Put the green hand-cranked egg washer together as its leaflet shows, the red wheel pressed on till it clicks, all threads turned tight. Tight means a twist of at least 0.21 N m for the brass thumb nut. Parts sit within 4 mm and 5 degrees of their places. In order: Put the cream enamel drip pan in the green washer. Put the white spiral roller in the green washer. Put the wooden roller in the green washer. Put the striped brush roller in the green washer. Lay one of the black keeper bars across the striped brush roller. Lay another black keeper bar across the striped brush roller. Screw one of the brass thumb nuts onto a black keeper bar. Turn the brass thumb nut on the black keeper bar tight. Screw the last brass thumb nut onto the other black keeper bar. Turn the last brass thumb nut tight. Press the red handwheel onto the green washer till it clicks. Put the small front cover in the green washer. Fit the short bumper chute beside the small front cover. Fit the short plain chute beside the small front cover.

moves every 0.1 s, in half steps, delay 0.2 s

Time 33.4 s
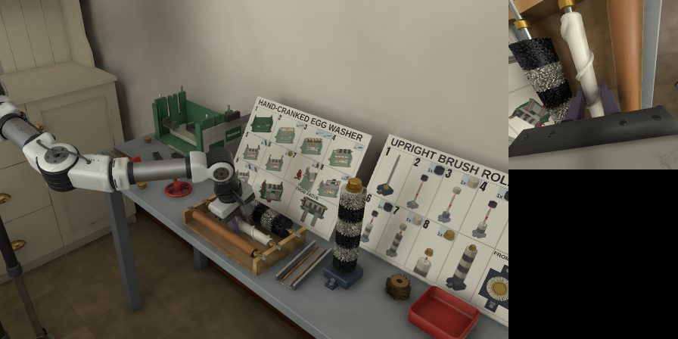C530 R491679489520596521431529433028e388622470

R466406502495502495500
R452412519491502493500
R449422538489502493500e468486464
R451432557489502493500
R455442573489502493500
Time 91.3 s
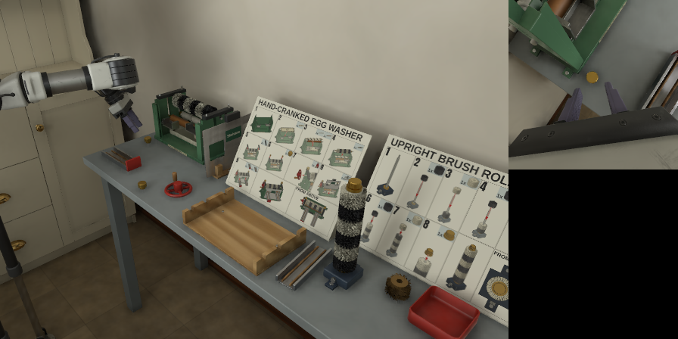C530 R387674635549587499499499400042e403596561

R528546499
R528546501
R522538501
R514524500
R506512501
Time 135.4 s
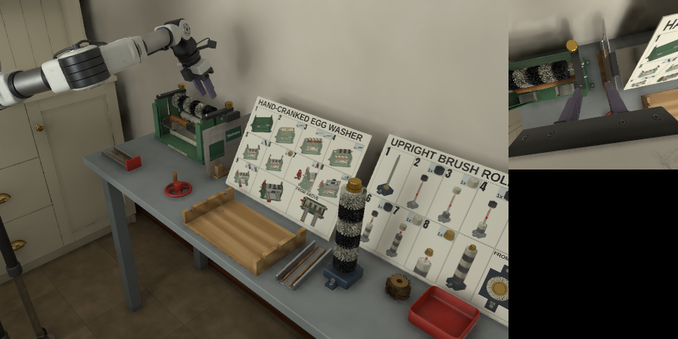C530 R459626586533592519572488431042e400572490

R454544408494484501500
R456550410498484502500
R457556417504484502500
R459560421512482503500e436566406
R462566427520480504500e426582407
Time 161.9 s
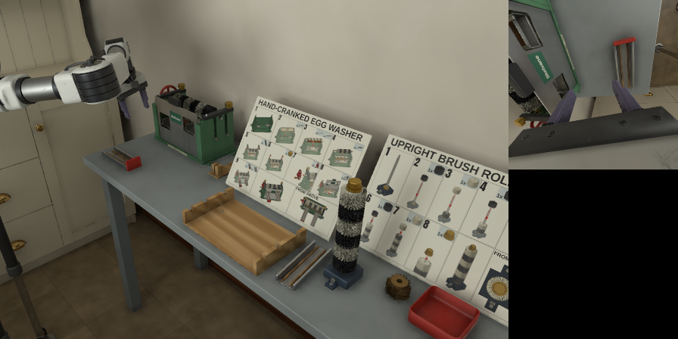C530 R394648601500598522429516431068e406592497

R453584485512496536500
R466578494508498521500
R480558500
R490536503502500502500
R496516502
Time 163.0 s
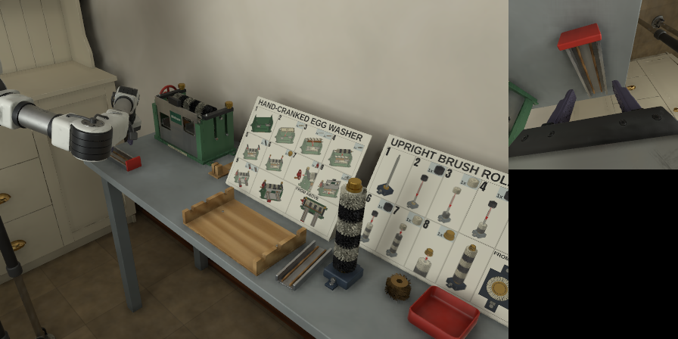C530 R380673597468590531430499429068e402614488

R486536513500498500500e500526516
R484546516
R484546516
R486538513
R491524507
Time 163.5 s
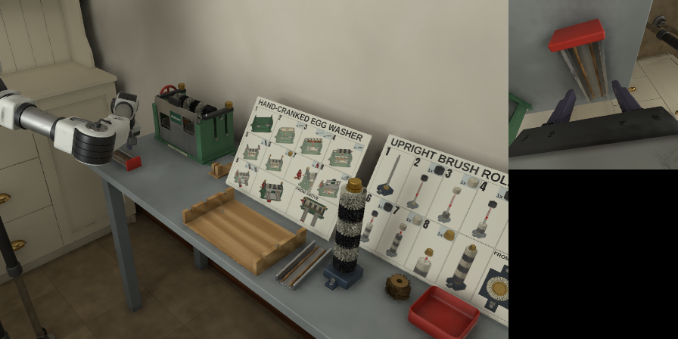C530 R377682600468590530431499428068e402620492

R496514504
hold
hold
R500500500
hold
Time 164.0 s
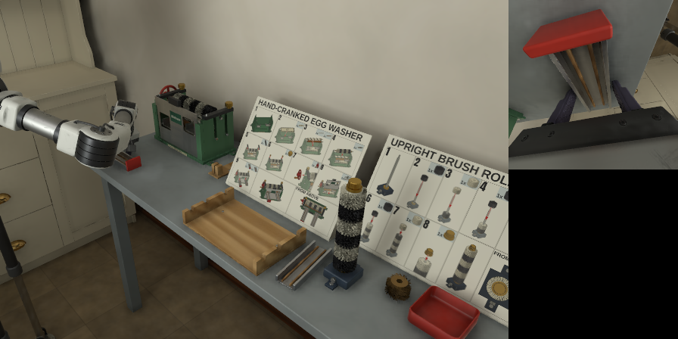C530 R376687601468590531430499428068e402622493

R500500500498500500473
hold
hold
hold
hold
hold
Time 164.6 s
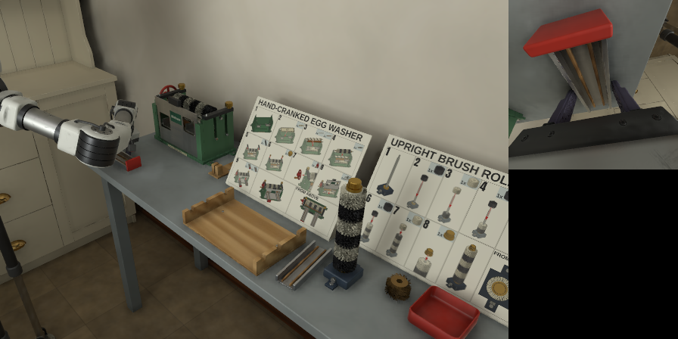C530 R376687601468590530430499428056e402622494

hold
hold
R498484500
R500466500502496498500
R502448500509478489500
R504438500515456478500
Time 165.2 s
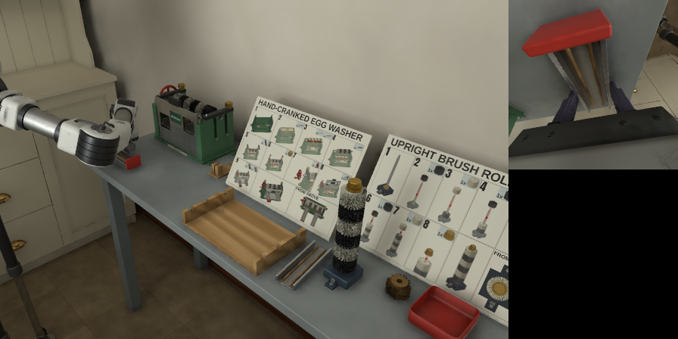C530 R376683601468590530431500427055e403620494

R506440503517444472500
R507452507518440470500
R509464507518440470500
R509472505516440470500
R509476505514440467500
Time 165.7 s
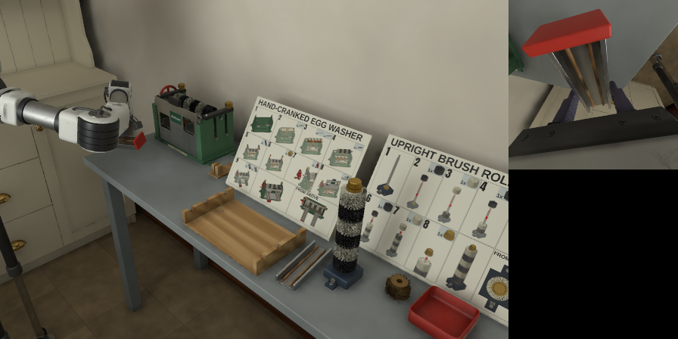C530 R378669602477592530483527405055e405610495

R511480507514438467500e505480509
R511482507514438469500e503484508
R511484507512438469500e503486506
R511488507510438469500
R511490507508438469500
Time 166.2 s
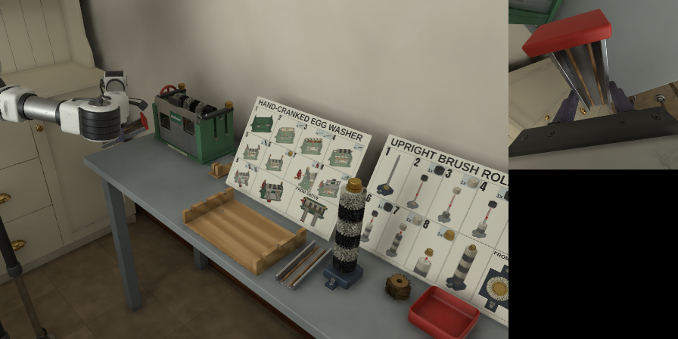C530 R380664604486594531541534415055e406605497

R511492507508436469500
R513494508505436470500
R511496507503436470500
R511496507503436470500
R511496509503436470500
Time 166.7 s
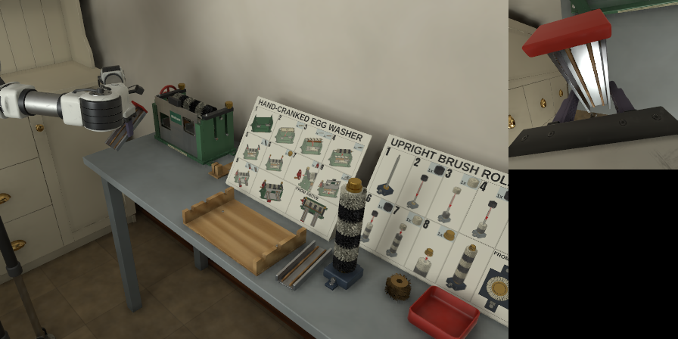C530 R383662606494595530588519457055e407599500

R513498510503436470500
R513500508501436470500
R513500508499436470500
R513500510497436470500
R513500510497436471500
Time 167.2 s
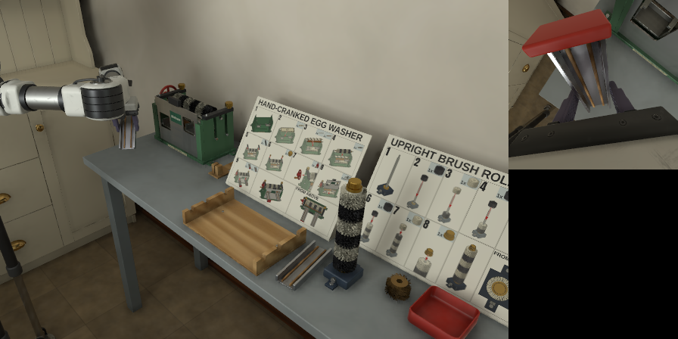C530 R387662608502595531598492517055e408593503

R513502508497438471500
R511502507495436471500
R511502509494436469500
R513504510493436471500
R513506510491436471500
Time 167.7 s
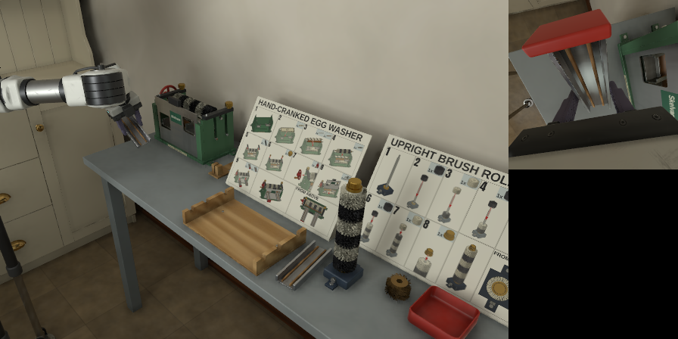C530 R390663611510595531566470569055e408587508

R513506510491438471500
R513506508489438471500
R511506507487436470500
R513506510487438470500
R513506510487438470500
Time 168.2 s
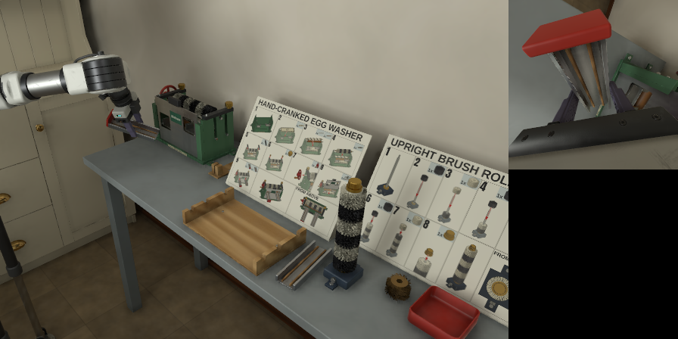C530 R393665613518594530505468595055e408580513

R513506510485438470500
R513508510483438470500
R513508510483440470500
R513506508483446472500
R511504507488462481500
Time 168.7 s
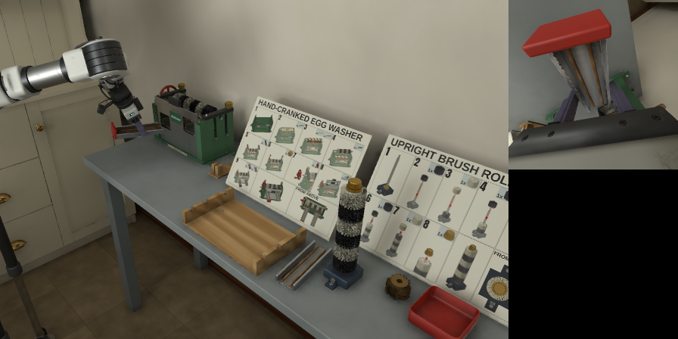C530 R397667616527591531445488583055e407573521

R507504507493480491500
R505504505
hold
R500498500500500500500
R498498500
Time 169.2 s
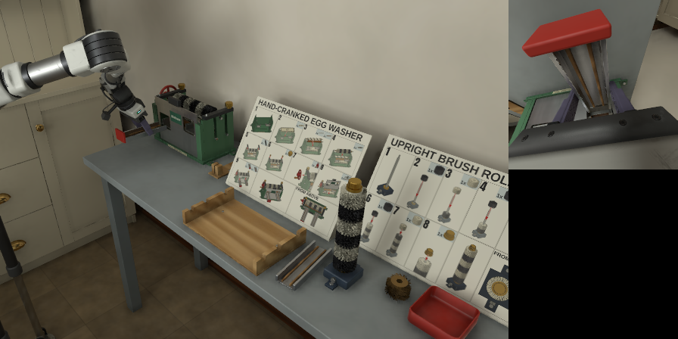C530 R399668617529591530430499571055e406571524

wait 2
R502500500
R506500503502500498500
R509500505502500496500
R509500505
R509498507500500498500
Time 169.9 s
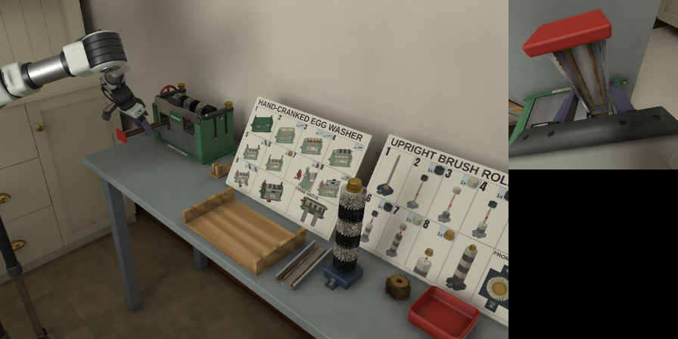C530 R400668618531590531430499571055e406571524

R509498507
R509500507
R507502507
R507502509
R507502509
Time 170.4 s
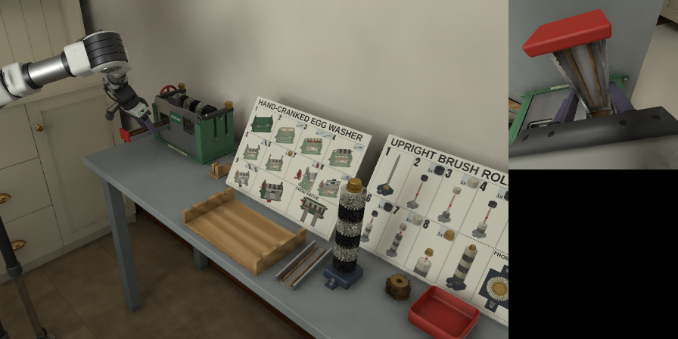C530 R403668620532590531430500571055e407572525

R509502507
R509500507
R507500507
R507498509
R509498509
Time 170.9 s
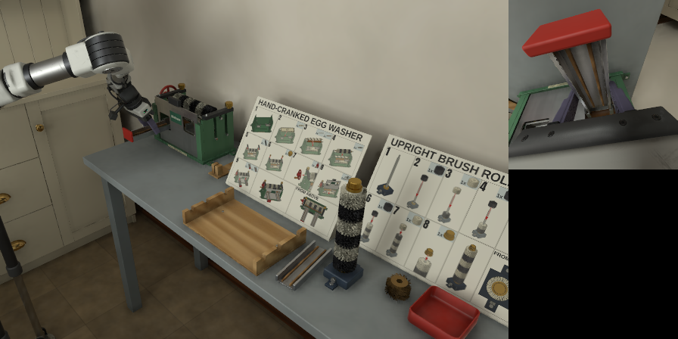C530 R405669622531590531430500571055e407573527

R509498507
R507498507
R507498507
R509498509
R509498509
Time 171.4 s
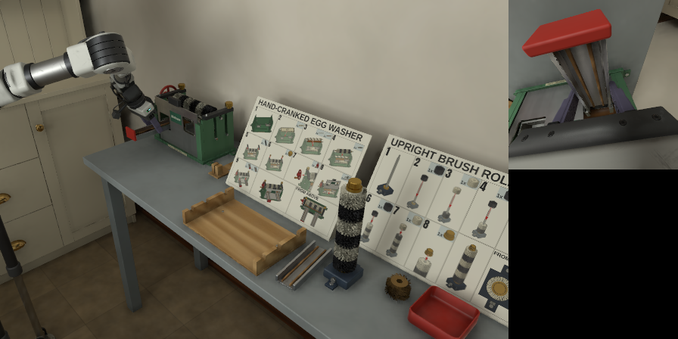C530 R407668624531590531430500571055e407573528

R507498507
hold
R502498500
hold
hold
R502500500500500498513
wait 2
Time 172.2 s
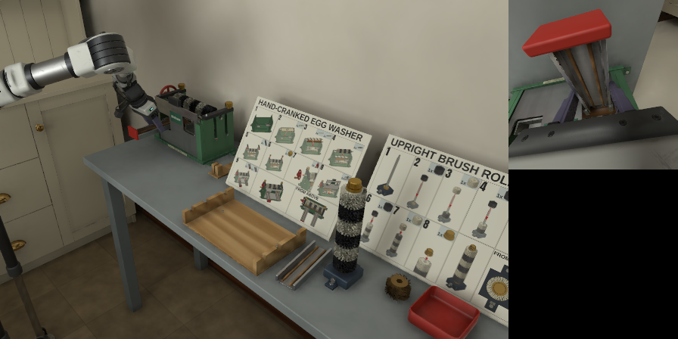C530 R408668626531590531430500571055e407574529

hold
hold
hold
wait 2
R495486495
R489468489500500502500e501500474
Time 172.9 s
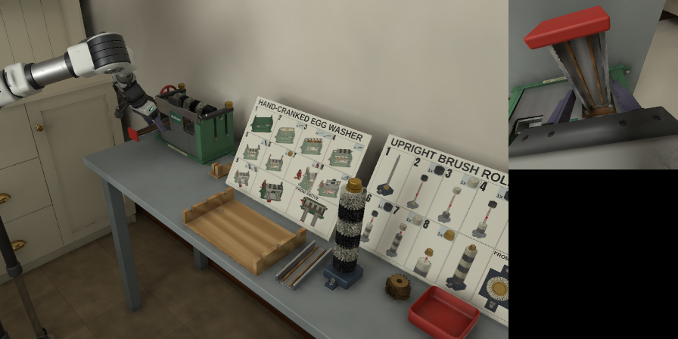C530 R408668626532590531430500571068e407574529

R483448472498500504500e500498452
R479440453495498505500e497496435
R482446431491496507500e493494421
R488462410489496509500e486490410
R496480399489496507500e485510402
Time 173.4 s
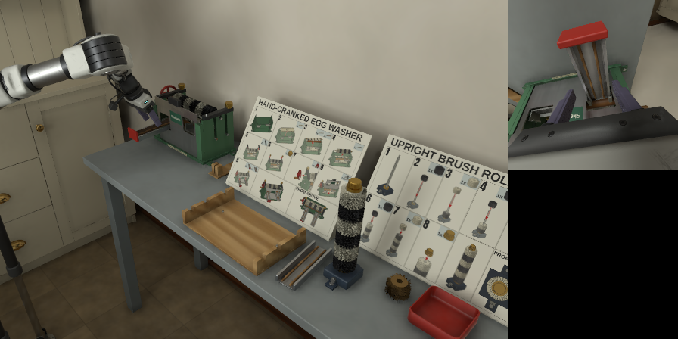C530 R405657618529591529429500570068e406572515

R500490395488496503500e481512401
R504500394488496501500
R506506394490496501500
R506512396494496501500
R508518398494496501500
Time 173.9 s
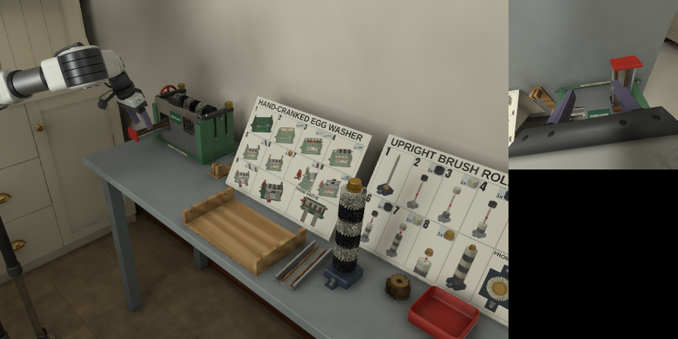C530 R404653590525595521426504568068e399572489

R509526402497496506500
R511534409499496510500
R511542427499496510500
R508546447499496508500
R507538473
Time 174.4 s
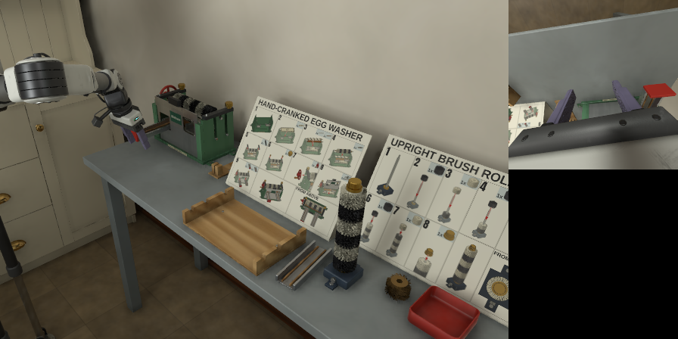C530 R407660564519596519424502564068e386574467

R505526491500500502500
R502512498
R500504500
hold
hold
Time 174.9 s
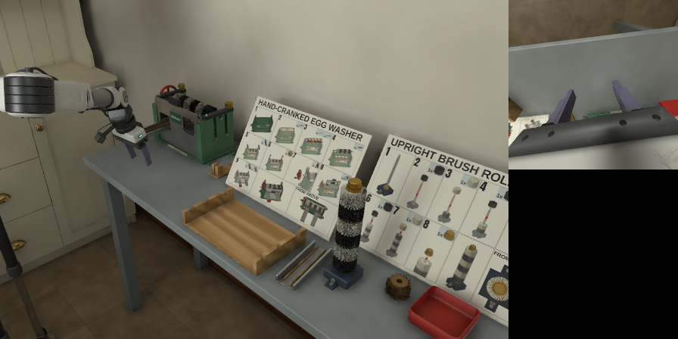C530 R408667559516597519423500563068e385578464

B500499500
B502497500
B504494500
B506491500
B507487500
B509484500
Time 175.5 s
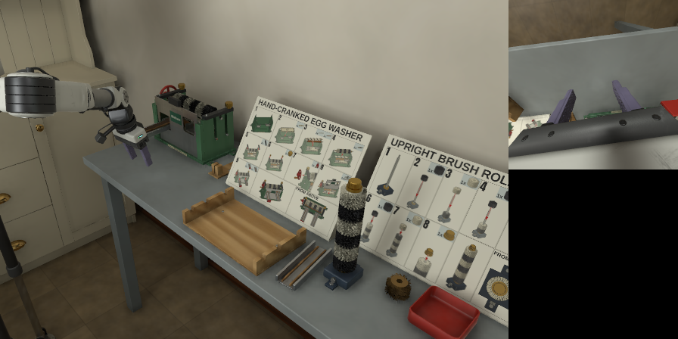C530 R410667558516597519423500563068e387578462

B511481500
B513478500
B515475500
B516472500
B517470500
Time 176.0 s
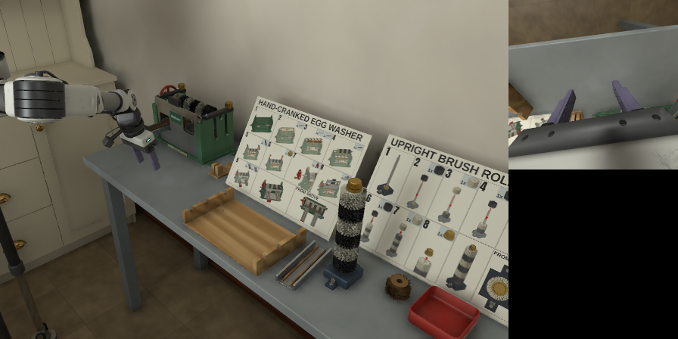C530 R418667550516597519423500563068e396578454

B519468500
B520465500
B521463501
B522461501
B524460500
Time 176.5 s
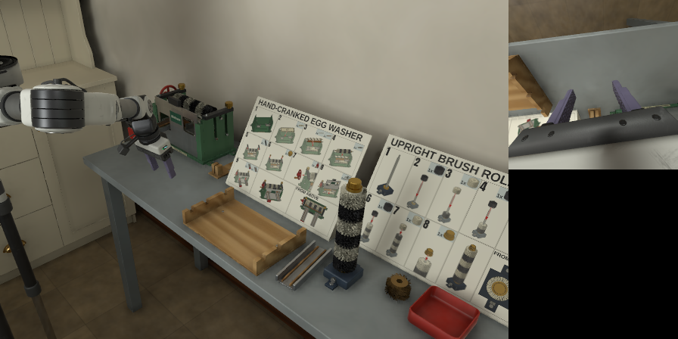C530 R433667537516597519423500563068e412578440

B525459500
B525457500
B525456500
B526455500
B526455500
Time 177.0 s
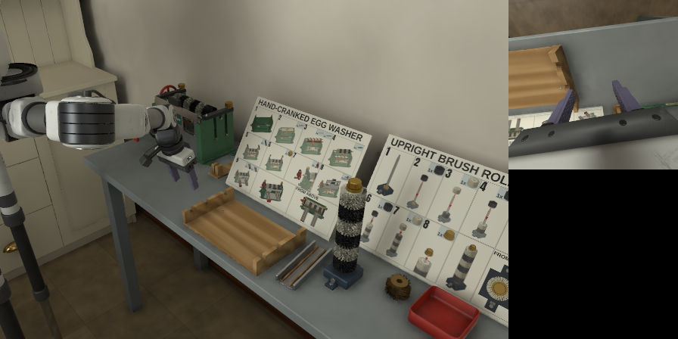C530 R453667520516597519423500563068e432578423

B526455500
B526455500
B526455500
B526456501
B526456501
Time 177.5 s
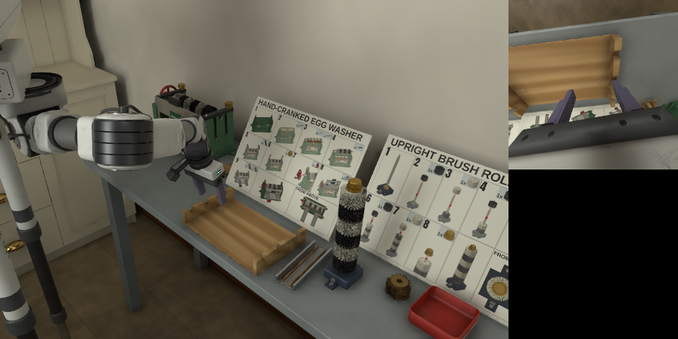C530 R474667501516597519423500563068e453578404

B525457500
B524458500
B523460500
B522462500
B522464500
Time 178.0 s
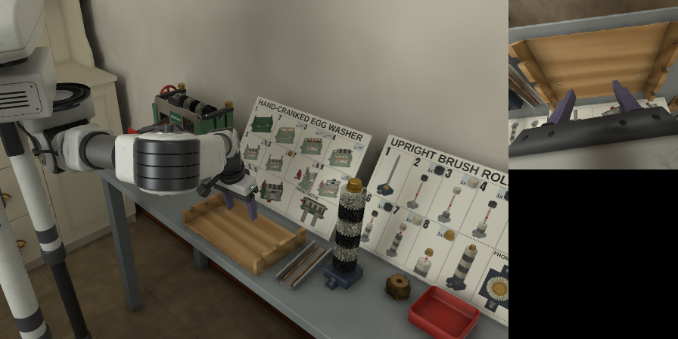C530 R495667483516597519422500563068e473578387

B521465500
B519467500
B517470500
B516473500
B514475500
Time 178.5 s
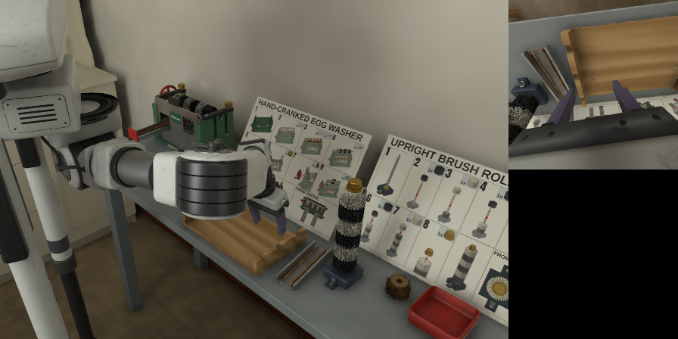C530 R511667469516597519422500563068e490578373

B513478500
B511481500
B509484500
B507487501
B506491501
